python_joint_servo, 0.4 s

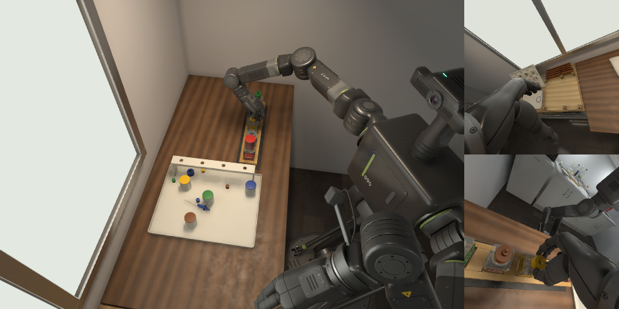R joints 94 84 -119 63 114 -103 -161, 232 -616 124, 0 0 -100, -73 68 0, 27, tips 15 25 124, 24 67 125, 6 67 125, -10 40 66, -21 40 59. L joints 109 39 -54 87 73 -113 40, 479 234 560, 0 0 -100, -100 0 0, 96, tips 15 12 123, 21 -106 124, 4 -106 125, -13 -107 122, -28 -104 102. Torso joints 353. Base. Camera 618 339 1154, -17 -59 -79, -96 28 0
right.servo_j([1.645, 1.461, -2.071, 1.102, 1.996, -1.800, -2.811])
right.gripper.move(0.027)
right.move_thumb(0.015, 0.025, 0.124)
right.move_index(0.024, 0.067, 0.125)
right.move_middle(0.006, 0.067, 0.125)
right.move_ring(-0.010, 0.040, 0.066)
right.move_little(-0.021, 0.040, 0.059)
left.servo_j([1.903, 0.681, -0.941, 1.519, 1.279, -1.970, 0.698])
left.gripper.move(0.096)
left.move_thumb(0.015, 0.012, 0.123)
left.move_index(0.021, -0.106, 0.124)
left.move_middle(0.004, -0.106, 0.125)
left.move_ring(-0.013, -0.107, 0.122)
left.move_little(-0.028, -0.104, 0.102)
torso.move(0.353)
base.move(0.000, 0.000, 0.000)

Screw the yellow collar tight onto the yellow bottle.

right.servo_j([1.634, 1.466, -2.065, 1.083, 2.036, -1.789, -2.761])
right.gripper.move(0.011)
right.move_thumb(0.016, 0.038, 0.121)
right.move_index(0.023, 0.061, 0.124)
right.move_middle(0.006, 0.060, 0.123)
right.move_ring(-0.010, 0.040, 0.060)
right.move_little(-0.020, 0.040, 0.055)
